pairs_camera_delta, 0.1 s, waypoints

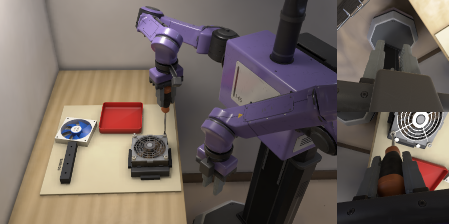R -9 -39 1173, -2 76 65, -87 31 -40, 30. L 118 195 967, -2 77 64, -68 -48 56, 27. Camera 948, 2 -77 -64

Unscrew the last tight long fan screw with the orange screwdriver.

R: position x=+0 y=+0 z=+0 rotation rx=+0.5 ry=-22.3 rz=-19.4 grip=-9 | L: position x=+1 y=+1 z=+0 rotation rx=+0.0 ry=-0.1 rz=-0.2
